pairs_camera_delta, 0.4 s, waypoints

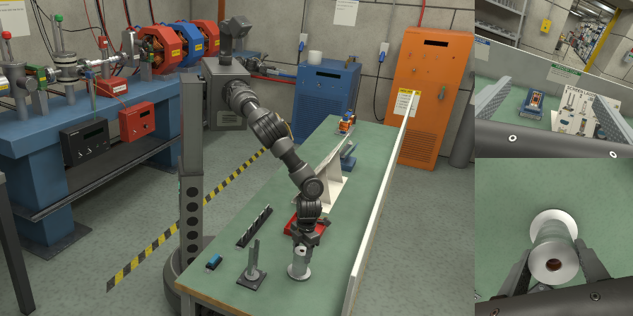R 236 358 1400, -4 90 43, 52 39 -76, 55. L 263 -518 2307, 84 33 -42, -51 22 -83, 110. Base. Camera 1009, 5 -90 -44

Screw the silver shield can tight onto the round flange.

R: position x=-1 y=+6 z=+4 rotation rx=-2.3 ry=+41.4 rz=+20.0 grip=-9 | L: position x=+0 y=+0 z=-1 | base forward=+0 left=+0 turn_left=+0.0
